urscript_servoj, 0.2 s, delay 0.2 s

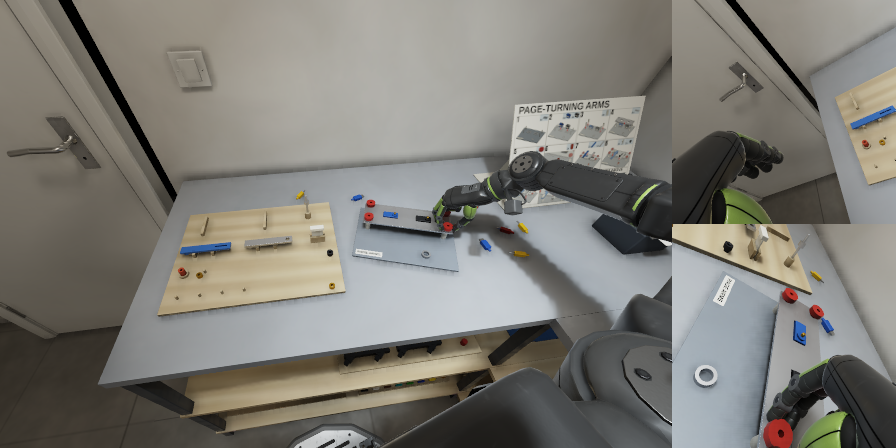R joints 75 84 -94 78 128 -50 -65, 436 -500 57, 0 1 -100, 76 65 1, 16, tips 12 31 124, 25 61 125, 7 63 125, -10 41 58, -21 41 52. L joints -2 120 34 124 105 -70 50, 377 272 376, 0 0 -100, -100 0 0, 96, tips 15 12 123, 21 -106 124, 4 -106 125, -13 -107 122, -28 -104 102. Torso joints 402. Base. Head -23 46. Camera 95 -32 572, 64 -27 -72, -39 -92 0
servoj([1.3099, 1.4640, -1.6394, 1.3690, 2.2295, -0.8648, -1.1297]) # right
rq_move(212) # right
set_thumb([0.012, 0.031, 0.124]) # right
set_index([0.025, 0.061, 0.125]) # right
set_middle([0.007, 0.063, 0.125]) # right
set_ring([-0.010, 0.041, 0.058]) # right
set_little([-0.021, 0.041, 0.052]) # right
servoj([-0.0271, 2.0996, 0.5936, 2.1692, 1.8372, -1.2276, 0.8722]) # left
rq_move(0) # left
set_thumb([0.015, 0.012, 0.123]) # left
set_index([0.021, -0.106, 0.124]) # left
set_middle([0.004, -0.106, 0.125]) # left
set_ring([-0.013, -0.107, 0.122]) # left
set_little([-0.028, -0.104, 0.102]) # left
set_torso([0.402])
set_base([0.000, 0.000, 0.0000])
set_head([-0.4004, 0.7979])

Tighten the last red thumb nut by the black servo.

servoj([1.3078, 1.5279, -1.6498, 1.5043, 2.0534, -0.7019, -0.7848]) # right
rq_move(254) # right
set_thumb([0.021, 0.061, 0.112]) # right
set_index([0.022, 0.047, 0.120]) # right
set_middle([0.005, 0.047, 0.118]) # right
set_ring([-0.010, 0.042, 0.056]) # right
set_base([0.000, 0.000, -0.0001])
